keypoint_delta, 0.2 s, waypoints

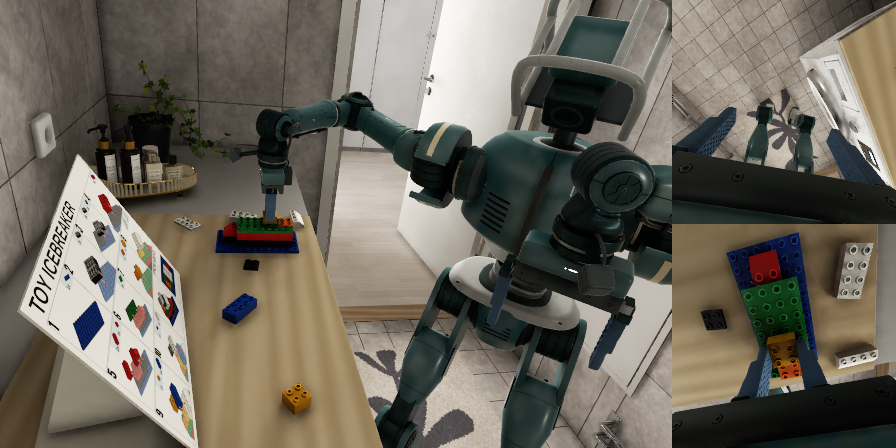R -101 468 941, 1 100 0, -18 0 98, 30. L 298 340 426, 0 100 0, -84 0 54, 110. Base. Camera 562, 5 45 89, 99 -12 0

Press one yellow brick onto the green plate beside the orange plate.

R500500500498500510502500490 B500500500
